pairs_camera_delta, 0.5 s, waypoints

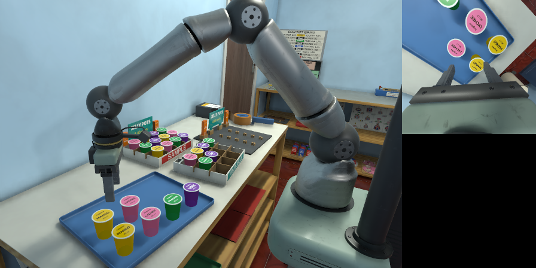R -225 138 663, -4 93 35, 14 36 -92, 69. Base. Camera 1262, 4 -93 -35

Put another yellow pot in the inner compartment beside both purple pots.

position x=-22 y=+29 z=-20 rotation rx=+0.0 ry=+0.3 rz=+0.0 grip=+1 | base forward=+0 left=+0 turn_left=+0.0
